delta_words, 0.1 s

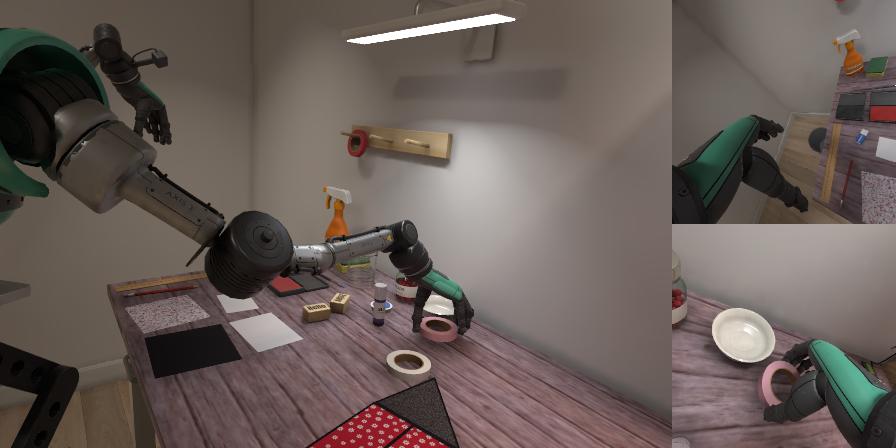R 230 415 838, 3 100 1, 99 -3 15, 71, tips 15 3 126, 21 88 126, 4 89 125, -12 85 122, -27 83 111. L -417 88 1036, 0 100 0, -21 0 -98, 96, tips 15 12 123, 21 -106 124, 4 -106 125, -13 -107 122, -28 -104 102. Camera 449, 1 25 97, 100 -5 0

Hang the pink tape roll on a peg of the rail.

R left 2 up 42 away 1 tipaway 1 ccw 1 tipright 3 close 15t500517500i500488499m500494499r500499500l499504498 L right 0
